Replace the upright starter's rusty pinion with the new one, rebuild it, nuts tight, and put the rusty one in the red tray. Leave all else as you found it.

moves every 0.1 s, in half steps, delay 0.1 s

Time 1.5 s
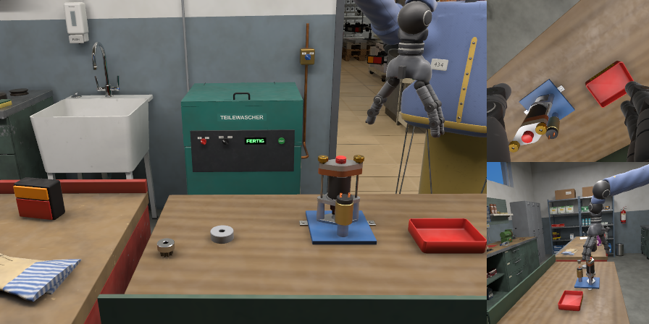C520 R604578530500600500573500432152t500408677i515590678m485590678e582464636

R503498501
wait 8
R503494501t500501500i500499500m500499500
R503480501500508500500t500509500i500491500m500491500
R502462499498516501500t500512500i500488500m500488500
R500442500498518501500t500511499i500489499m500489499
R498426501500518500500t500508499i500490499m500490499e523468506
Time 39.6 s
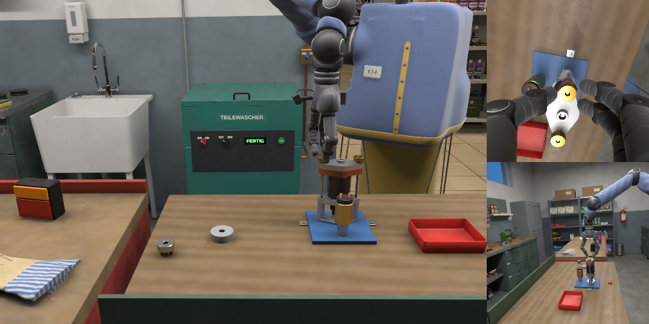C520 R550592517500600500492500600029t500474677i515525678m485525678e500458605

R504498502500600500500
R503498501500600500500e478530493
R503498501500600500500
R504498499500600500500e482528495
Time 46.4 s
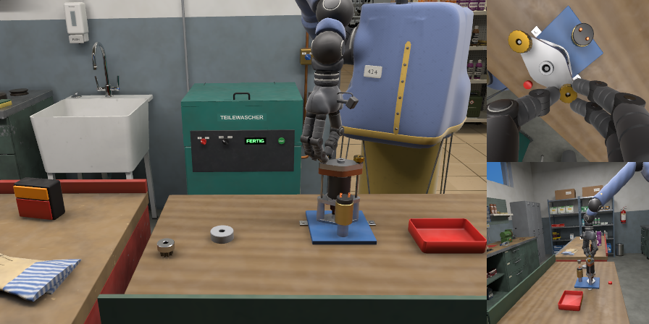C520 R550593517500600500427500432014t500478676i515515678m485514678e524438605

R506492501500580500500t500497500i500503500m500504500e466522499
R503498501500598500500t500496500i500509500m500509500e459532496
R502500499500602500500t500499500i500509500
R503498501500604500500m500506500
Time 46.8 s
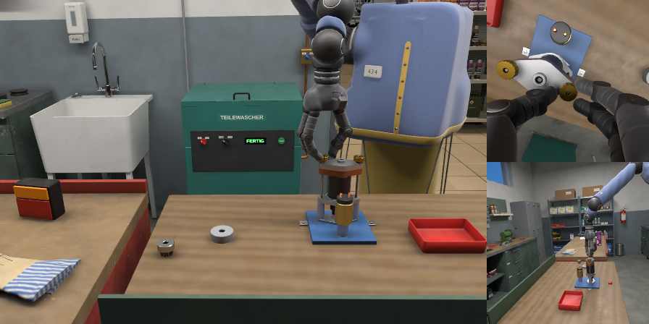C520 R550592517500600500401500483025t500473676i515521678m485521678e519441606

R503498501500604500500t500500501i500502500e463532496
R503498501500604500500
R504498499500602500500t500499500
R503498501500602500500e469532494
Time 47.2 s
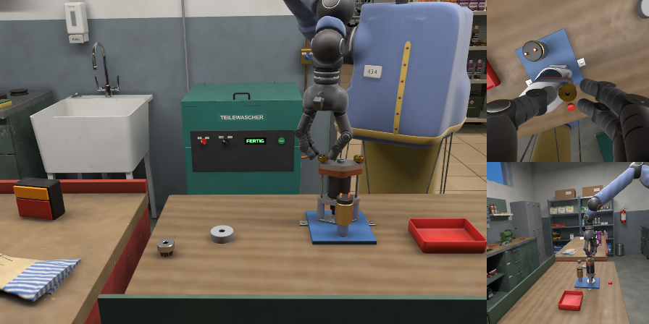C520 R550592517500600500412500547029t500473677i515526678m485525678e511448606

R503498501501604502500
R504496499500602500500
R504498499500602500500e471534496
R503500501500604500500
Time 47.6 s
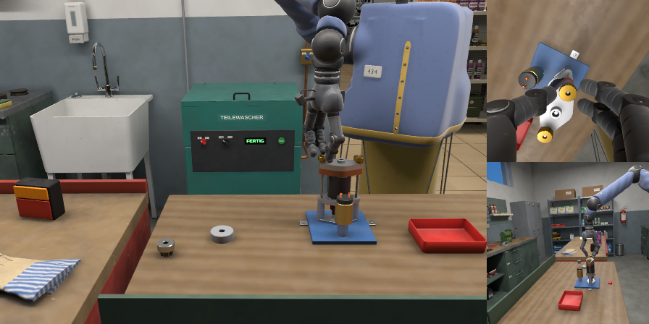C520 R550592517500600500475500597030t500473677i515525678m485525678e504454605

R503498501500604500500e477530494
R503498501502604499500
R503496501502602499500
R504500502500602500500e478532493
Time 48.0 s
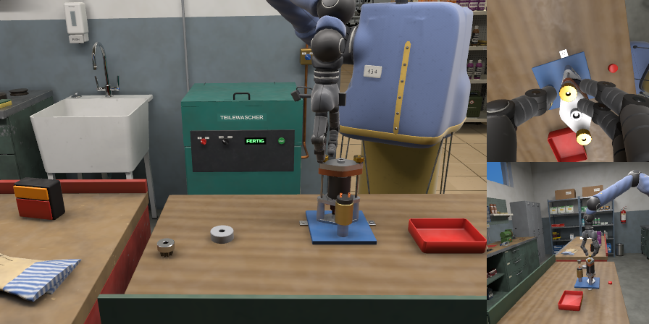C520 R550592517500600500548500588030t500473677i515525678m485525678e499460605

R503498501501602502500
R504498502501602502500
R503498501500602500500e481532496
R503498501500602500500
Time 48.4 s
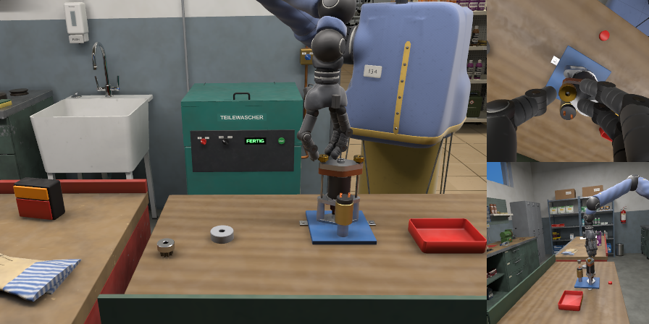C520 R550592517500600500591500541030t500473677i515525678m485525678e494466604

R504498499500602500500e484528494
R503498501500604500500
R503498501500602500500e482530495
R503498501500602500500
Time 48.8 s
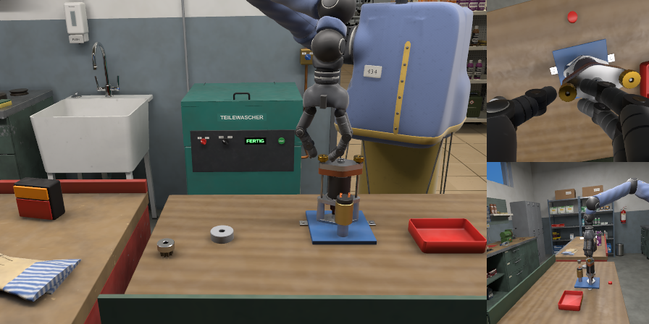C520 R550592517500600500591500459030t500473677i515525678m485525678e491471603

R503496501500604500500e487528495
R503498501500604500500
R503498501500604500500e488526496
R504498499500584500500
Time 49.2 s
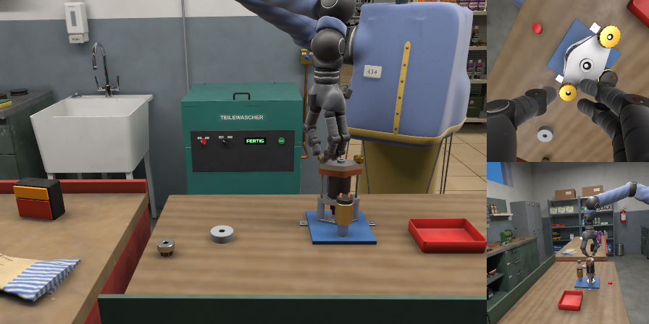C520 R550592517500600500548500412030t500473677i515525678m485525678e488477602

R504498499500544500500
hold
R504498502
hold
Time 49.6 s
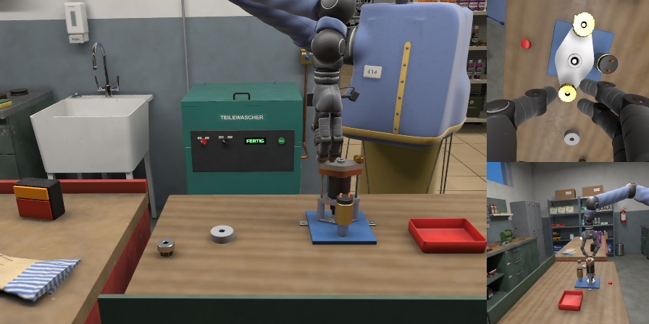C520 R550592517500600500511500401030t500473677i515525678m485525678e487480602

R503498501t500505500i500495500m500496500
R503504501500498500500e504492499
R503506501500496500500t500505500i500495500m500496500e510482501
R503502501500496500500t500500501i500495500m500496500e511480502
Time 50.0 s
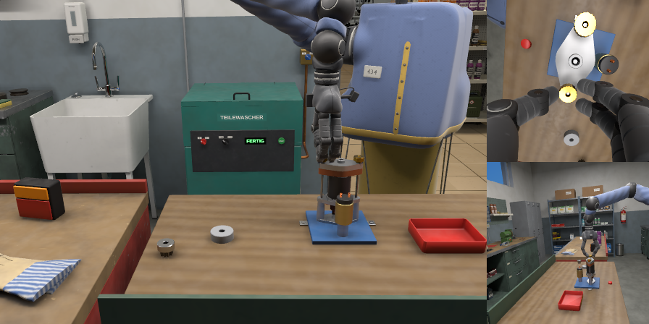C520 R550593517500600500512500401023t500476677i515522678m485522678e487479602

R503500501500496500500t500499500i500495500m500496500e508486502
R503498501i500495500m500496501
R503498501500496500500i500495500m500496500
R503498501i500500499m500495500
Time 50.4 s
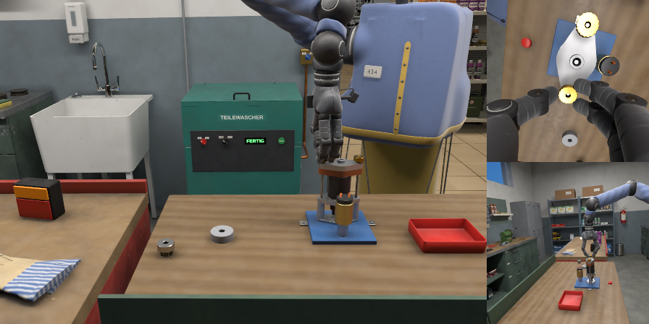C520 R550593517500600500515500401019t500475677i515517678m485518678e489475602

R503498501500490500500t500505499i500497499m500497499
R504498502500478500500t500514495i500490496m500491496
R504498502500456500500t500519493i500486495m500488495
R503496501500428500500t500517493e511482502
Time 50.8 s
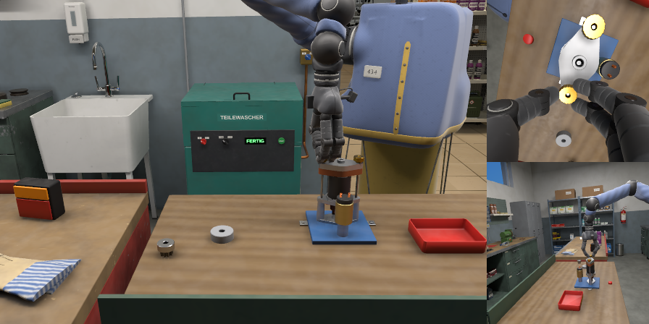C520 R550593517500600500526500403016t500478676i515516678m485516678e489475602

R503496501500408500500i500486495
R504496499498406501500t500518493i500484494m500487495e516476502
R503496501498406501500t500520491i500483493m500486494e506490501
R504496502500404500500t500523490i500481492m500484493
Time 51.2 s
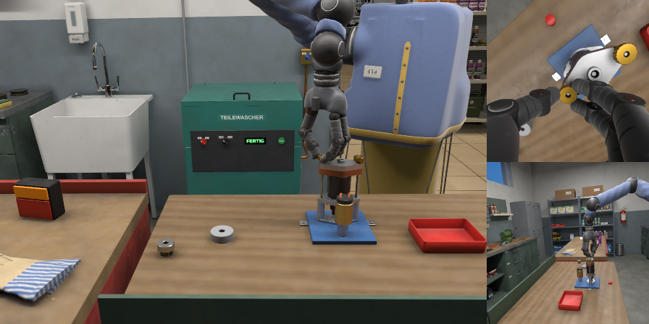C520 R550593517500600500573500431014t500479676i515515678m485515677e492470603

R504496502500402500500i500482492
R504496502499402503500
R506496501498400501500e519476499
R504496502500400500500
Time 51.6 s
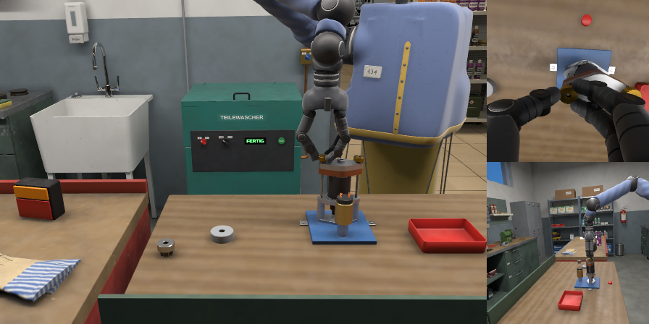C520 R550593517500600500600500503013t500479676i515514678m485514677e494467603

R504496502500400500500
R504496502500400500500e522474500
R504496502498398501500
R504496502498396501500
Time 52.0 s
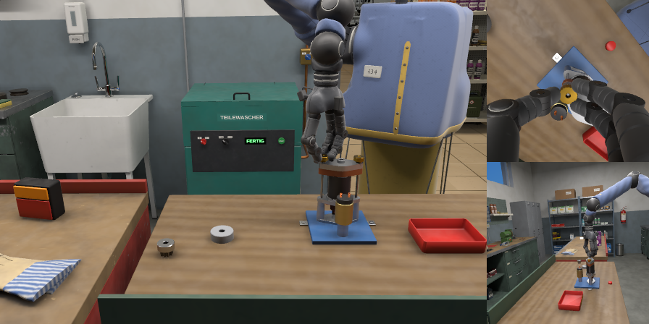C520 R550593517501600500573499569013t500479676i515514677m485514677e498461604

R504496502500394500500e526474499
R504496502501394502500
R504496502498396501500
R504496502500396500500e527474501
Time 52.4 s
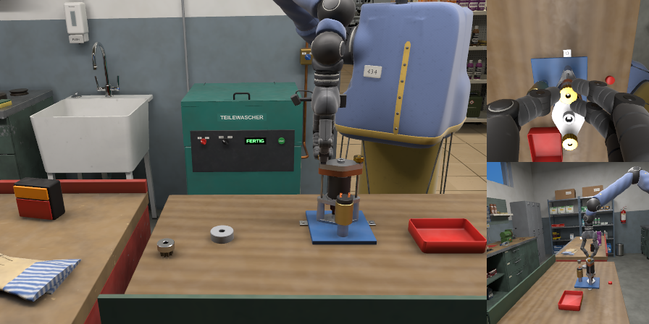C520 R550593517500600500505500600013t500479676i515514677m485514677e504455604

R502496503500396500500
R504498502500396500500e532472498
R504496502500396500500
R502496503500394500500
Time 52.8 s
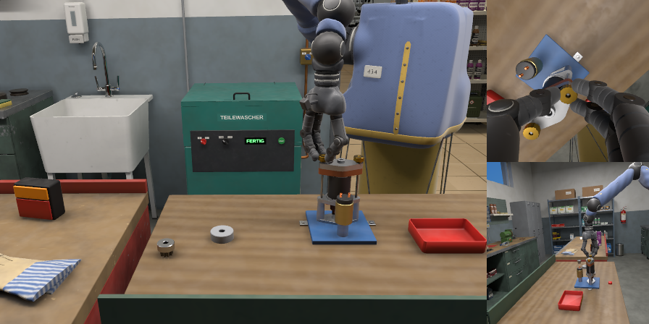C520 R550593517500600500435500576012t500479676i515514677m485514677e510449605

R502498503500396500500e532476500
R502498503500396500500
R502496503500394500500e537474497
R502498503500396500500
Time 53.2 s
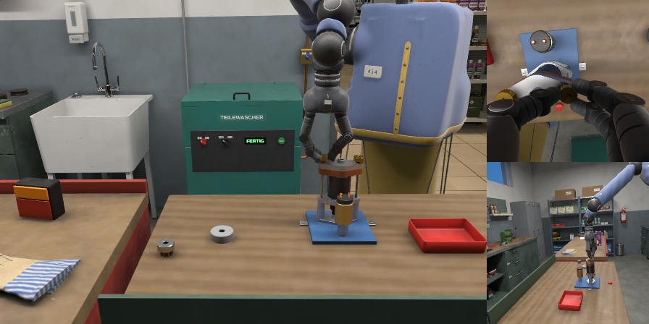C520 R550593517500600501401500511012t500479676i515514677m485514677e518443605

R502498503500394500500e540476495
R502498503500410500500
R501498502500450500500
hold
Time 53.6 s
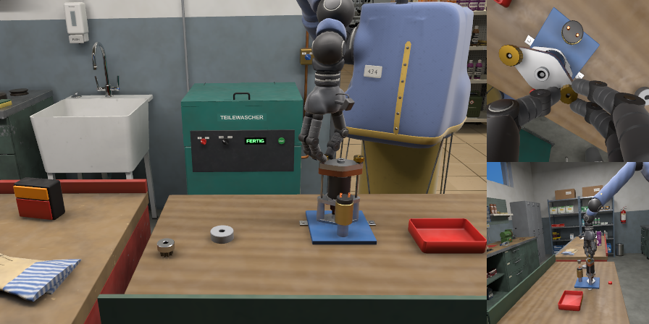C520 R550593517500600500416500446012t500479676i515514677m485514677e526437604

hold
R501496502500502500500t500519492i500485494m500487495
R503494501500504500500t500508497i500493498m500495498e478514500
R503492501500508500500t500499500i500501500m500501500e469518501
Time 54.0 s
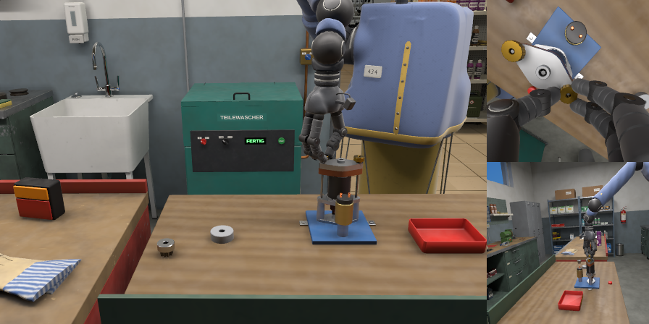C520 R550593517500600500417500444012t500479676i515514677m485514677e526437605

R501490502500518500500t500498500i500502500m500501500e459524504
R504490502500550500500t500498500i500503500m500503500e419558502
R506494501500582500500t500497500i500504500m500504500e401578499
R500498500500600500500t500496500i500508500m500509500
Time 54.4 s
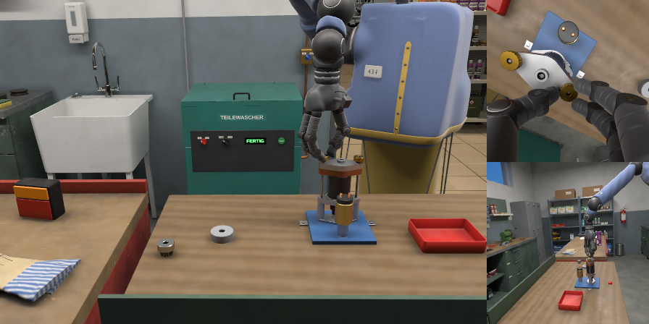C520 R550592517500600500406500467018t500476676i515518678m485517678e516443606

R502500499501606502500t500498500i500509499
R507498500501604502500i500506500
R507498500500604500500i500502500
R503498501500604500500e472532497
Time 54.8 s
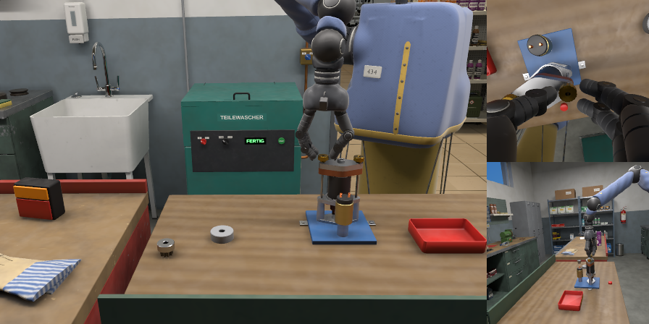C520 R550592517500600500408500540029t500473676i515526678m485525678e505454605

R501498502500604500500
R503498501500604500500
R503498501500604500500e477532494
R503498501502604499500
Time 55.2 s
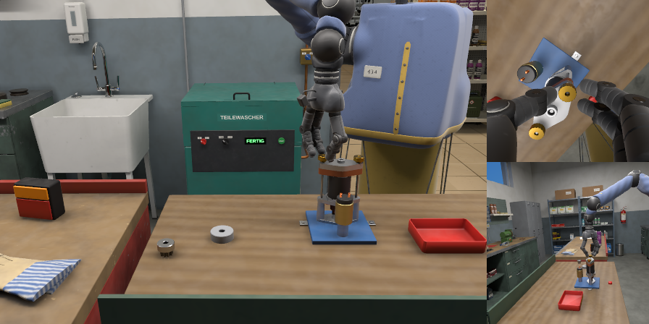C520 R550592517500600500461500592029t500473676i515525678m485525678e499460605

R503496501500604500500
R504498499500604500500e480532492
R504498499501604502500
R504498502501602502500e488522493
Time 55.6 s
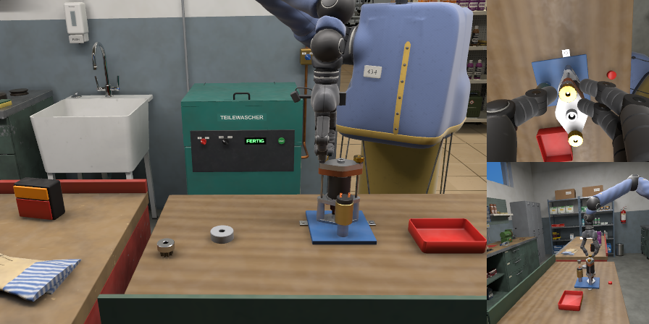C520 R550592517500600500534500594029t500473676i515525678m485525678e494466604

R504498502500596500500e493512497
R503498501500592500500
R503498501500594500500e488522496
R503500501500598500500
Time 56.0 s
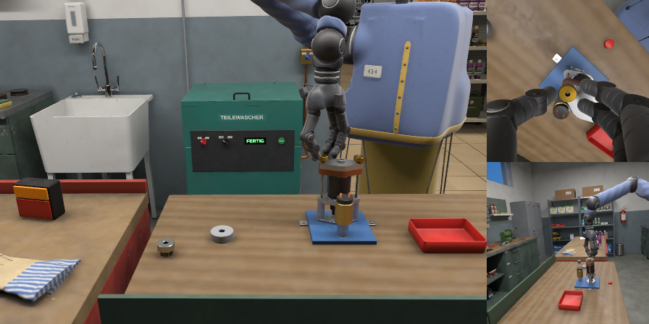C520 R550592517500600500582500557029t500473676i515525678m485525678e492469603

R502498499500600500500e485526496
R503496501500600500500
R504496499500598500500
R506498501500598500500e487528495
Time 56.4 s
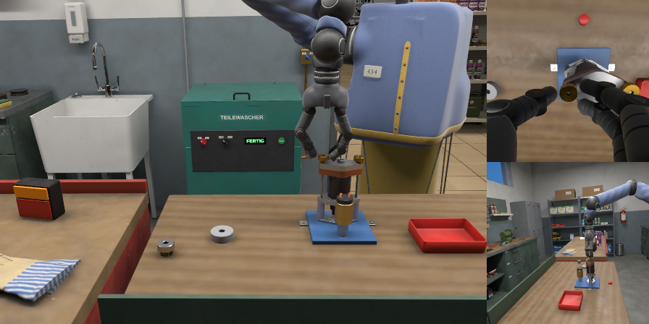C520 R550592517500600500598500480029t500473676i515525678m485525678e489474603

R503498501500598500500
R503498501500598500500e488524496
R503498501500598500500
R503498501500600500500e488524496
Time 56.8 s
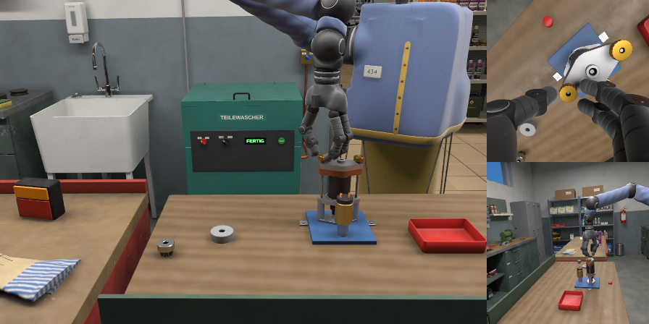C520 R550592517500600500561500421029t500474676i515525678m485525678e487479602

R503498501500596500500
R503498501500564500500
R503498501500526500500
hold
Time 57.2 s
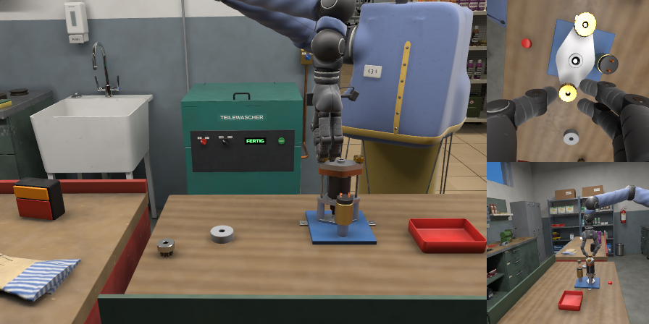C520 R550592517500600500511500401029t500474676i515525678m485525678e485483601

hold
R506502501500498500500t500503500i500497500m500498500e504492502
R506506501500496500500t500504500i500496500m500496500e507486503
R503504501500496500500t500504500i500496500e504492502
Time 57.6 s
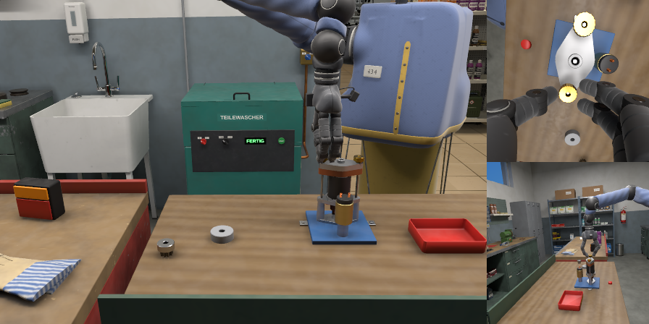C520 R550593517500600500511500401027t500475676i515524678m485524678e485483601

R503500501500496500500t500501500i500496500m500496500
Rt500499500i500496500m500496500
R503498501500496500500i500496500m500496500
R503498501500496500500i500496500m500496500
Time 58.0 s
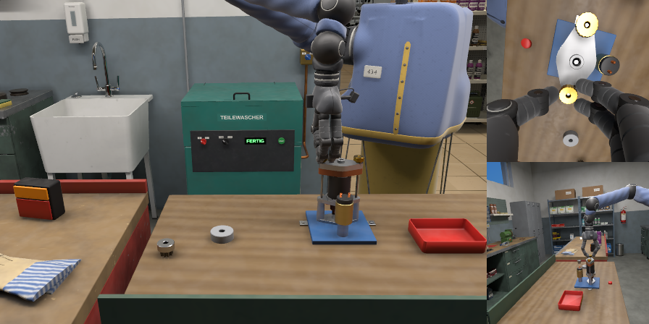C520 R550593517500600500513500401021t500476677i515519678m485520678e486481601

R504498499500494500500i500496500m500496500
R504496499500484500500i500501500m500496500
R503496501500466500500t500501500i500499500m500501500
R504498502500438500500t500510497i500494498m500495498e504488502
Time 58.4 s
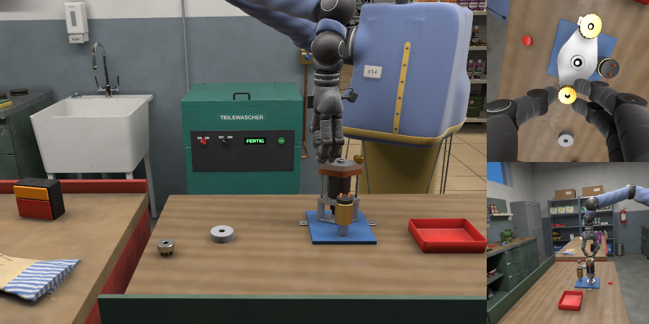C520 R550593517500600500523500403019t500475677i515517678m485516678e486481601

R504498502500414500500t500517493i500487495m500489495
R503498501498404501500t500523490i500482493m500483493e511478502
R504496499498402501500t500521491i500484493
R504496499498400501500t500521491m500483493
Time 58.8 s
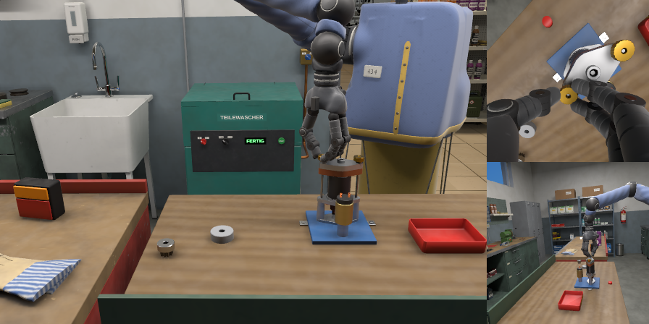C520 R550593517500600500568500427013t500479675i515514677m485515677e488477602

R503496501500400500500e514478503
R503496501500400500500m500484494
R504496499500398500500
R504496499498398501500e516476502
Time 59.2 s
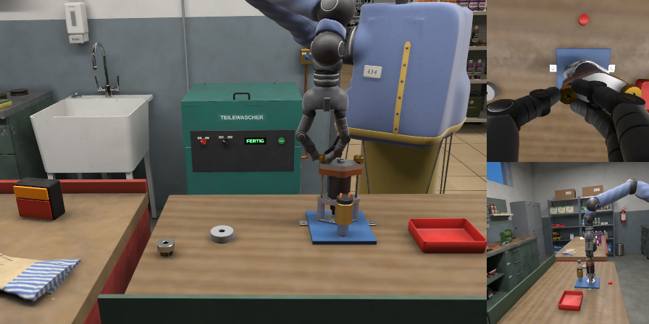C520 R550593517500600500599500490012t500479675i515513677m485514677e491472603

R504496499498400501500
R506496501498400501500e518474502
R506496501500400500500
R504496502501400502500e520474501
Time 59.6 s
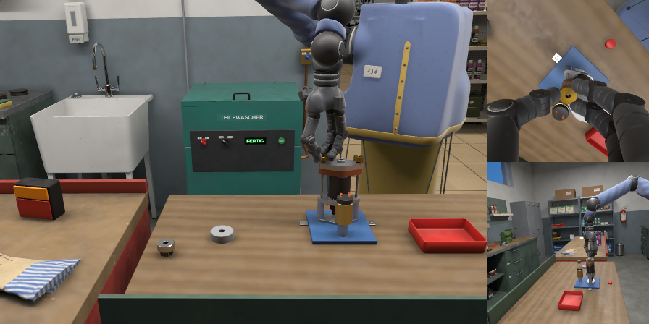C520 R550593517500600500576500565012t500479675i515513677m485514677e494466604

R504496502500398500500
R506496501498398501500e521474503
R504496502498396501500
R504496502498394501500e526472499
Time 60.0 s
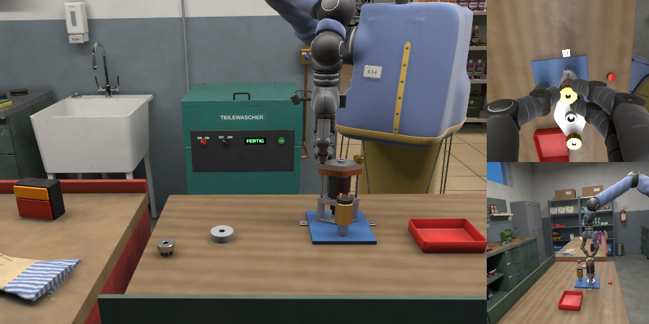C520 R550593517500600500512500599012t500479675i515514677m485514677e499461604

R504498502500396500500
R504496502500394500500e526472499
R504498502500394500500
R504498502498396501500
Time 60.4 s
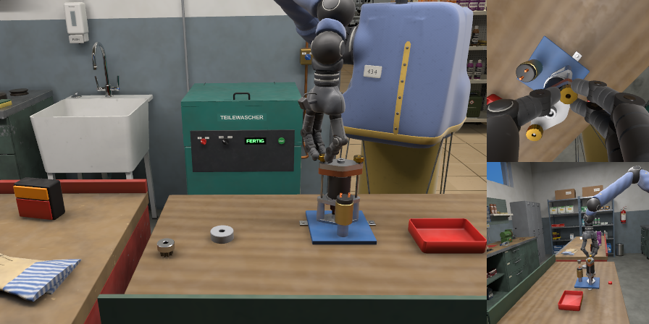C520 R550593517500600500440500580012t500479675i515514677m485514677e504454604

R504498502500396500500e529474500
R504498502500396500500
R503498501500396500500
R503498501500396500500e532476498
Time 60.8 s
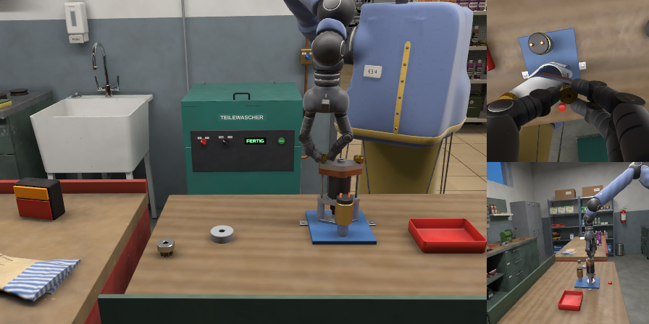C520 R550593517500600500401500517012t500479675i515514677m485514677e511448605

R502498503500396500500
R504498502500400500500
R503492501500438500500
R503490501500476500500i500485494m500483492e492504503
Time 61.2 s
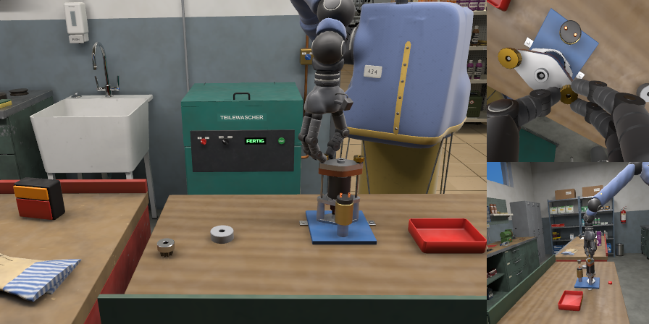C520 R550593517500600500411500455012t500480675i515514677m485514677e518442605

R503490501
Rt500515494i500489496m500487494
R503496501500500500500t500514495i500491497m500488495
hold
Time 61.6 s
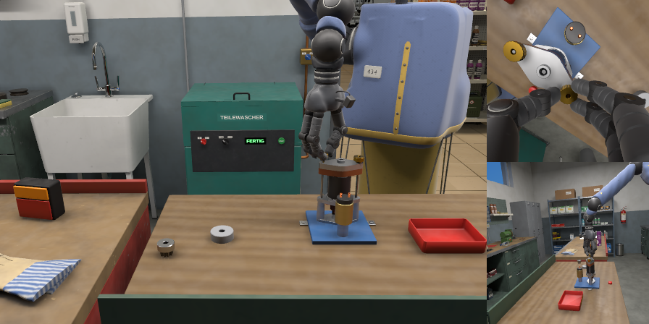C520 R550592517500600500416500445012t500479675i515514677m485514677e518442606

R503496501i500490496
R503486501500502500500
R501474502500510500500e488500511
R488468503500542500500e448528516
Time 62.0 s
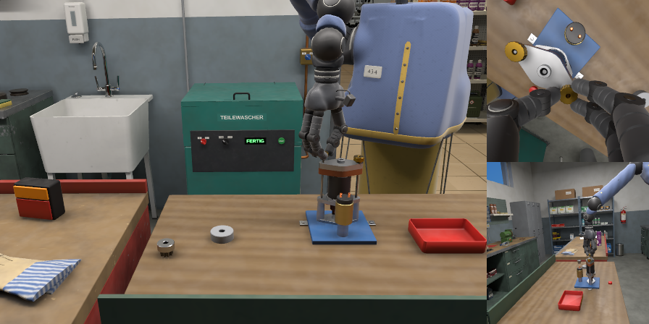C520 R550590517500600500416500446013t500479676i515514677m485515677e518442606

R472474505500576500500e409562518
R444488506500594500500t500516493i500488495m500486494e407568519
R428502508500598500500t500519492i500486494m500484493e425554521
R426520509501596502500t500521491i500485494m500483492e439548517
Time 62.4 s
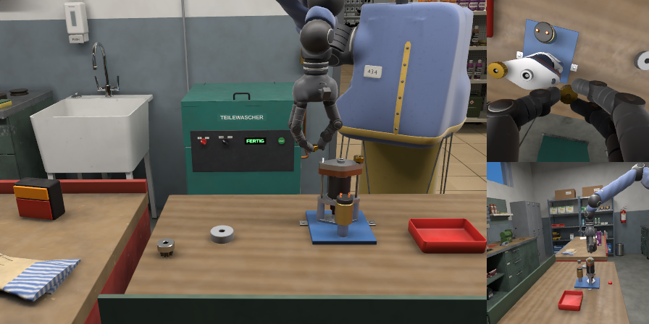C520 R541587518501600500400501497012t500479676i515514677m485515677e503451611

R432536510501596502500e442556510
R441556509501596502500e443566502
R451570506500596500500e449570496
R462578504500598500500
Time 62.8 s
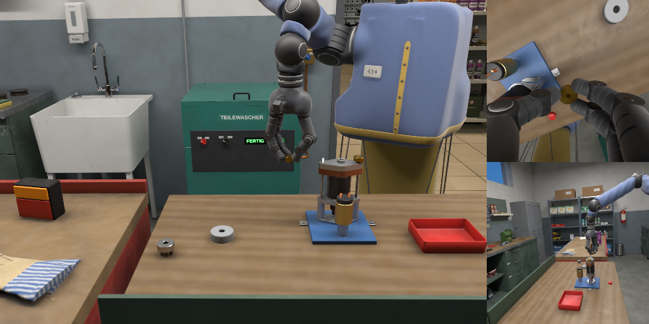C520 R527596520501600500422500562012t500480675i515514677m485514677e491461613

R473580503501596502500
R485584503501596502500
R492586503499596503500e467580479
R498588501498596501500e469582480
